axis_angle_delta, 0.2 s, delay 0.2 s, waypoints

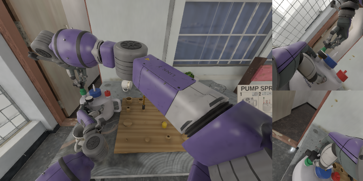R 712 -203 220, 0 -1 -100, 62 -79 1, 19, tips 12 28 124, 24 62 125, 7 63 126, -10 43 56. L 593 -202 132, 60 -79 -12, -79 -57 -21, 41, tips 17 -8 124, 15 -85 125, 6 -44 74, -10 -40 66. Base. Head -48 31. Camera 182 -67 443, 58 -64 -51, -74 -67 0

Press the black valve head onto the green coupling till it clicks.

right position: 0.0 0.0 0.1; rotation: 0.11 0.52 -0.85 0.1; gripper: 2.1; thumb: 0.0 -0.1 0.0; index: 0.0 0.2 0.0; middle: 0.0 0.1 0.0; ring: 0.0 0.0 0.0
left position: 0.1 0.0 -0.2; rotation: 0.06 0.78 0.63 1.3; gripper: 4.1; thumb: 0.0 0.0 0.0; index: -0.2 0.1 -0.1; middle: 0.0 0.0 0.0; ring: 0.0 0.0 0.0
base: 0.0 0.0 0.0
head: 0.1 0.0
